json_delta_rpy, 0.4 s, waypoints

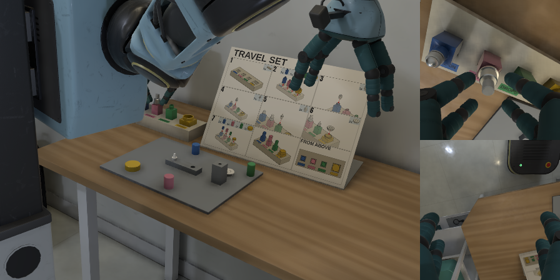R 260 -397 1137, 0 0 -100, 0 100 0, 112, tips 19 -66 131, 19 66 131, -19 66 131, -19 -66 131. L 522 370 847, -15 -12 -98, 61 -79 0, 32, tips 19 24 131, 19 -24 131, -19 -23 131, -19 23 131. Base. Camera -348 -750 1350, 64 65 -41, 73 -68 6

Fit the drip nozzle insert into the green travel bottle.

{"right": {"position": {"x": 0.0, "y": 0.1, "z": 0.0}, "rotation": {"roll": 0.0, "pitch": -0.1, "yaw": 0.0}}, "left": {"position": {"x": -7.9, "y": -12.9, "z": 22.8}, "grip": 0.28, "index": {"index_x": 0.0, "index_y": 0.6, "index_z": 0.0}, "middle": {"middle_x": 0.0, "middle_y": -0.6, "middle_z": 0.0}, "ring": {"ring_x": 0.0, "ring_y": 1.1, "ring_z": 0.0}}}
